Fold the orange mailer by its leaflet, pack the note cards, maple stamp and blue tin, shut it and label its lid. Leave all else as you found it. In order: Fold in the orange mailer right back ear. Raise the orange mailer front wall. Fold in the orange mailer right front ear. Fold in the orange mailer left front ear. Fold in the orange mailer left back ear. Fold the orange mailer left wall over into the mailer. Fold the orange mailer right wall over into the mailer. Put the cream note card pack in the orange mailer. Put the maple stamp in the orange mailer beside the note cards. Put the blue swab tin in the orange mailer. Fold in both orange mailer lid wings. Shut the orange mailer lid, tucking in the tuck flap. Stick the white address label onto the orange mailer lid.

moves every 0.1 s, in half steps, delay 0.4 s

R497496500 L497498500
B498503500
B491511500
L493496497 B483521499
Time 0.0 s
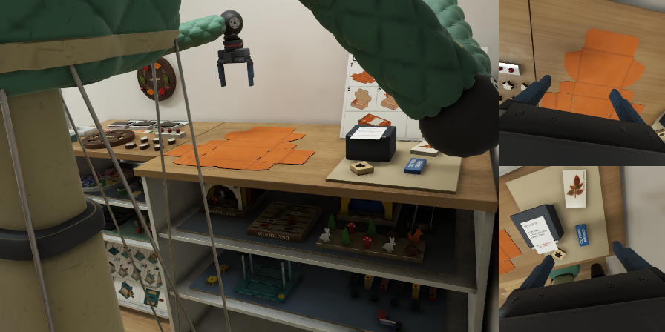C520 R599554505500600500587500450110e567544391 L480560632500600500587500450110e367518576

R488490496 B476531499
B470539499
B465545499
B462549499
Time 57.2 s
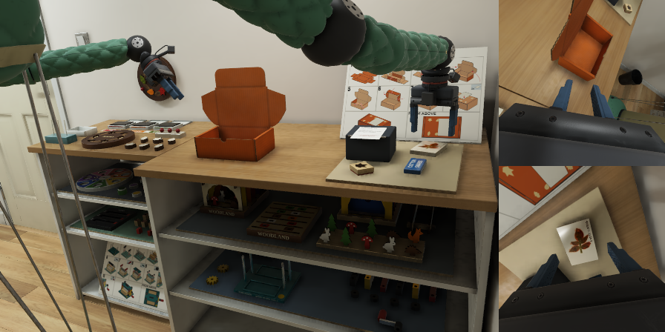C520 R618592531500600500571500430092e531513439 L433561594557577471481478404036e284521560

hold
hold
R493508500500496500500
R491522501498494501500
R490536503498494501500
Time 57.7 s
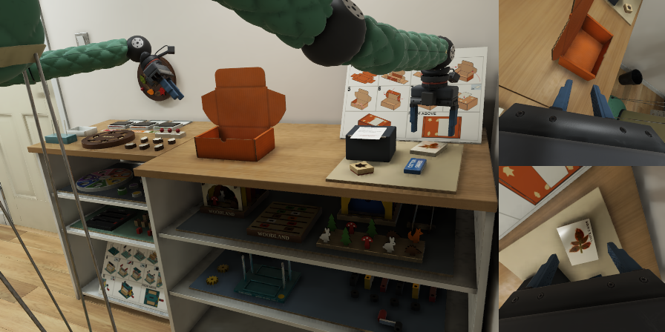C520 R618592531500600500571500430092e531513439 L432561595557577471481478404036e284521560

R490542503
R490538497
R494524495
R495510494
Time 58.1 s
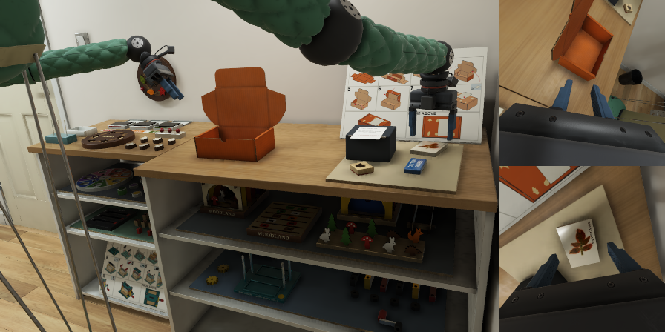C520 R617597532500600500573500432092e529512443 L432561595557577471481478404036e284521560

R495498496502498499500
hold
R495494496500500500496
hold
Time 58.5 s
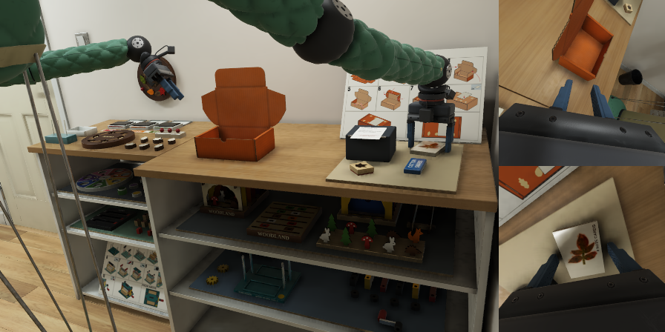C520 R617605532500600499574500432092e528512448 L433561595557577471481478404036e284521560

L497498500
R492492496500500500496
hold
R494494495502500499496
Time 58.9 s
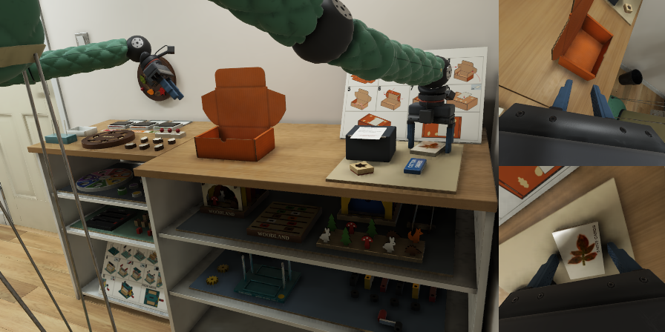C520 R617605532500600500574500433088e528512448 L432561595557577471481478404036e284521560

hold
R496494495500500500496
hold
R493494497500502500496
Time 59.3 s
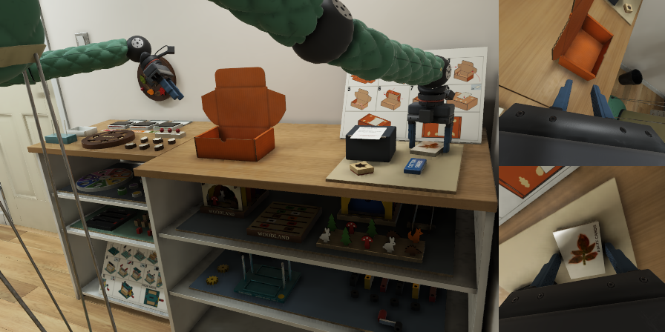C520 R616604532500600500574500433080e528512447 L432561595557577471481478404036e284521560

R492494496
R494492495500500500496
hold
R495494496500500500496
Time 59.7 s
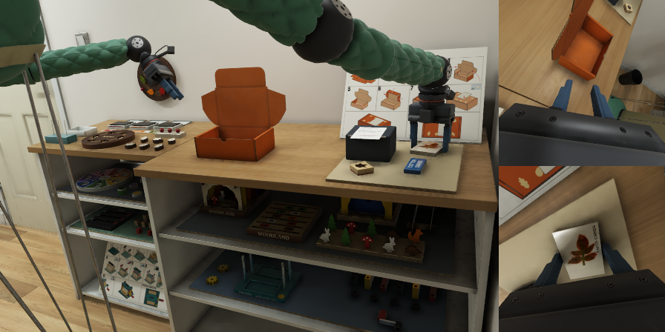C520 R617605532500600500574500433072e528512448 L432561595557577471481478404036e284521560

hold
hold
hold
hold
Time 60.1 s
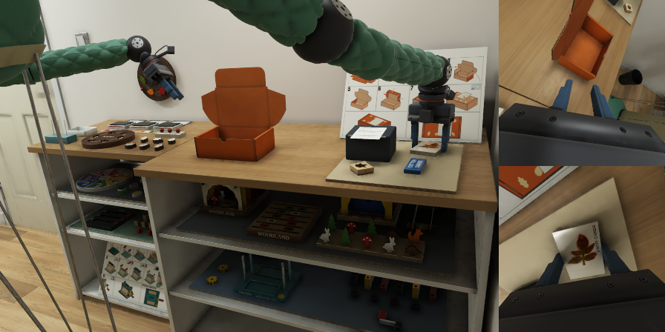C520 R617604532499600499574500433069e528512448 L432561595557577471481478404036e284521560

R495474496
R499456496
R516454496502500499500
R528462497
R532464499
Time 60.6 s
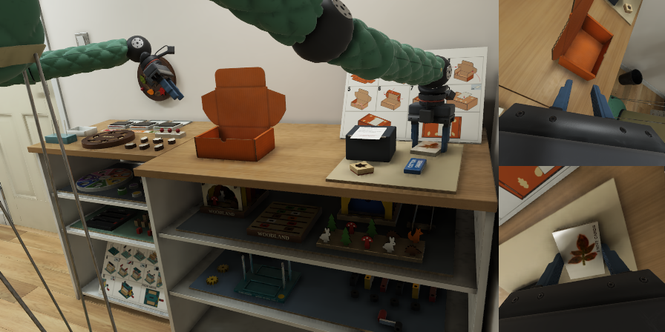C520 R617604532499600499574500433069e528512448 L432561595557577471481478404036e284521560

R523464498
R508456497
R496450495
R494446495
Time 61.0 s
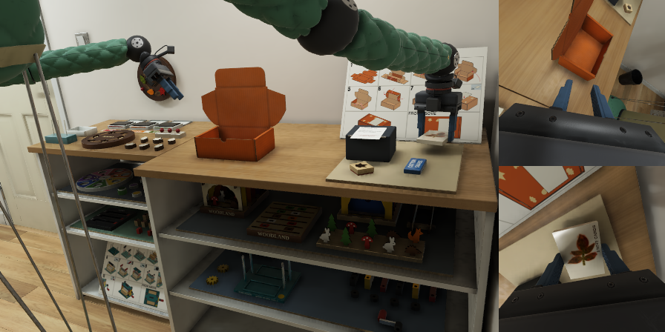C520 R623595532499600500574500433069e530505451 L432561595557577471481478404036e284521560

R490450497
R465464503500498500500e502500496
R431482510
R408490512500496500500
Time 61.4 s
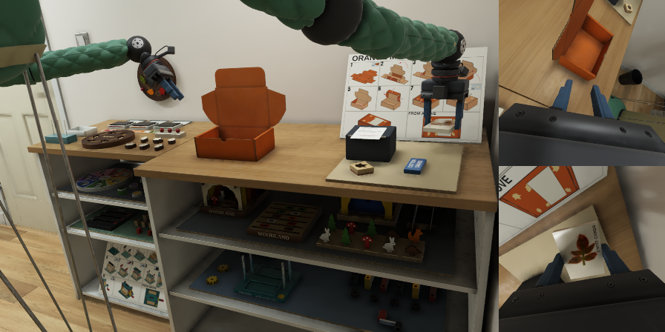C520 R625586532500600500574500433069e532505447 L432561595557577471481478404036e283521560

R396492513
R392494514501496502500
R391494512501496502500
R391496512501496502500
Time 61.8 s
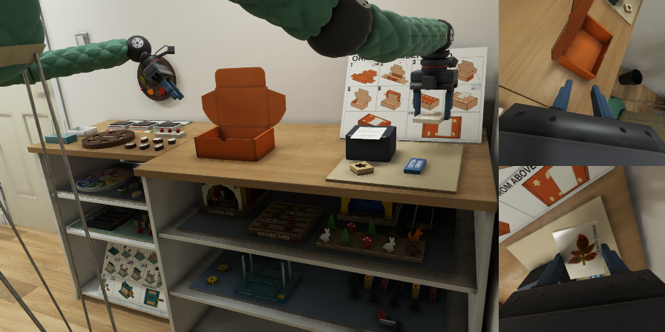C520 R613582534501600499576499435069e533512435 L432561595557577471481478404036e284521560

R390496515498496501500
R390496515498496501500
R393496513500496500500e478526501
R393496513501496502500e477526502
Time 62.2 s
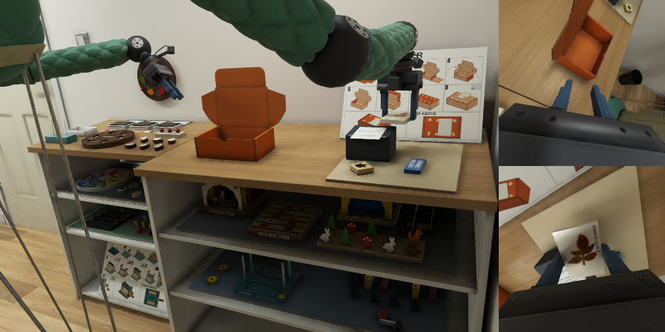C520 R590581537501600500577500437069e528523425 L432561595557577471481478404036e284521560

R392496514501496502500e474526509
R392496514500496500500
R392496514500496500500
R395496514498496501500
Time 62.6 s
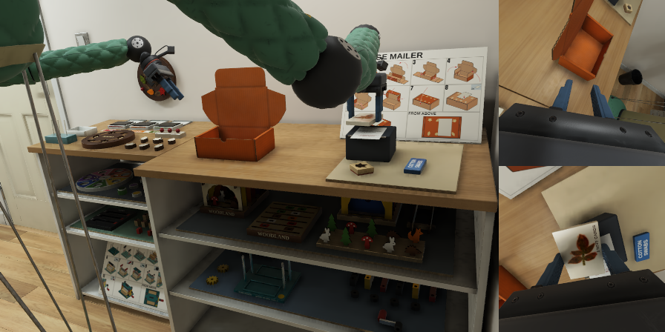C520 R570581540501600500579499439069e525528421 L432561595557577471481478404036e284521560

R392496514500496503500
R396494513501496502500
R396496513500496500500
R397496518500496500500
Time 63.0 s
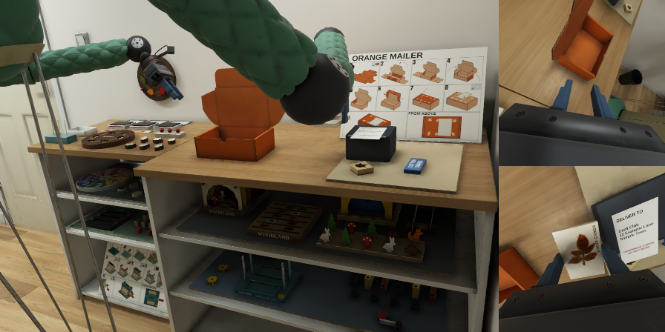C520 R544580544501600500581499442069e518536420 L432561595557577471481478404036e284521560

R394498524500494500500
R403500533500494500500
R406504543498494501500
R406504551501494502500
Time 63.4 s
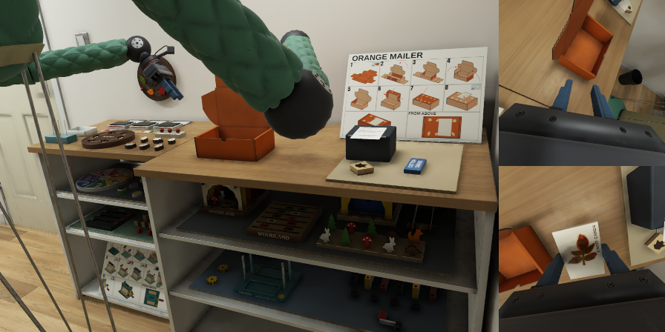C520 R521580548500600500583500444069e511542422 L432561595557577471481478404036e284521560

R409504556501494502500
R414504555500494500500
R412504556500492500500e459500574
R415504554502492499500e460498571
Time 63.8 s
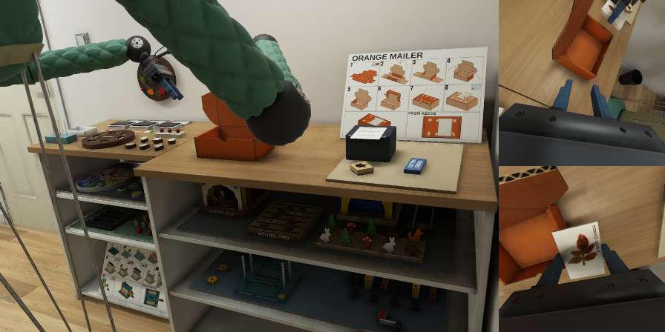C520 R500581557500600500585500448069e502546432 L432561595557577471481478404036e284521560

R414506555501494502500e453498571
R424526548501494502500
R446554534
R467576519500498500500
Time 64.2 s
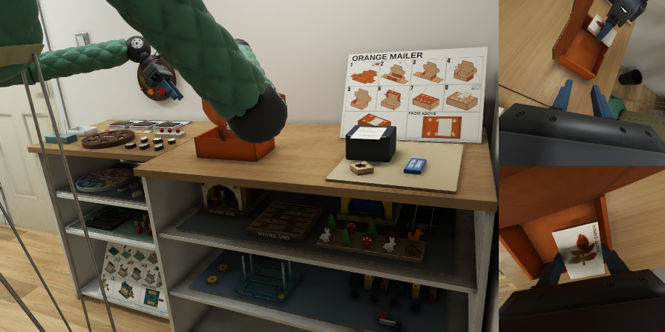C520 R481583570501600499588499453069e493547445 L432561595557577471481478404036e284521560

R489578505502498499500
R499564498
R502548496
R500526497500500500513
